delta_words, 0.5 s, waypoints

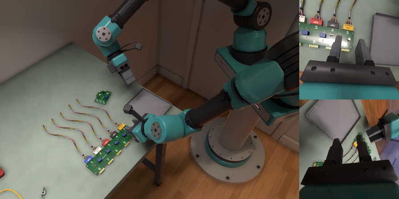R -81 674 650, 49 70 -51, 29 -69 -66, 34. L -61 737 467, -59 67 45, 61 0 79, 33. Camera 799, 0 78 63, 100 0 0

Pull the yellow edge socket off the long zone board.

R right 0 tipaway 0 L left 1 down 39 near 4
